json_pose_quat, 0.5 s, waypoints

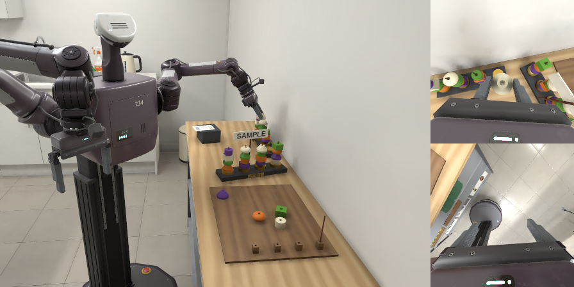R 332 -293 318, 0 0 -100, 0 -100 0, 110. L 221 722 221, 51 27 -82, 47 -88 0, 48. Base. Camera 994 -640 702, -57 73 -38, 78 62 3
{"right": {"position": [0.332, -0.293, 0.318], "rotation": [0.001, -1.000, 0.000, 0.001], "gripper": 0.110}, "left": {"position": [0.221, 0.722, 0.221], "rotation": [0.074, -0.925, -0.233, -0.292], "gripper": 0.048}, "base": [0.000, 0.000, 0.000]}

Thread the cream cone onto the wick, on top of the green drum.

{"right": {"position": [0.331, -0.293, 0.318]}, "left": {"position": [0.166, 0.795, 0.188], "rotation": [0.083, -0.917, -0.262, -0.289], "gripper": 0.038}}
